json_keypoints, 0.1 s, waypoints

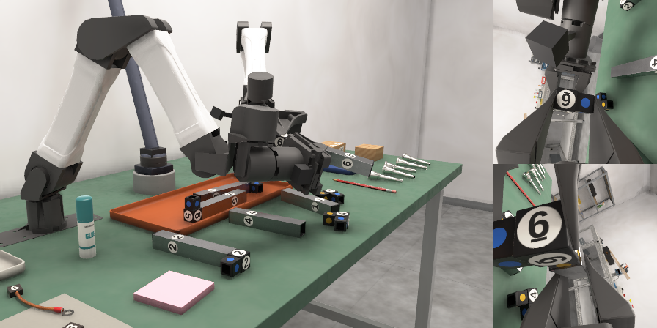R 419 61 937, 32 94 -9, 29 0 96, 24. L 340 32 946, 88 -41 -25, -27 1 -96, 46. Camera 868 -680 1103, -63 74 -22, 76 65 1
{"right": {"points": [379.8, -51.7, 947.8, 412.3, 61.3, 915.3, 425.2, 61.1, 957.9]}, "left": {"points": [234.9, 81.2, 976.3, 331.4, 32.8, 914.4, 349.1, 31.9, 978.1]}}

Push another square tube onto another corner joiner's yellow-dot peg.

{"right": {"points": [376.9, -50.5, 948.9, 409.7, 63.1, 922.0, 419.6, 62.8, 955.1]}, "left": {"points": [236.6, 81.0, 976.3, 335.8, 35.3, 919.2, 350.7, 34.5, 973.3]}}
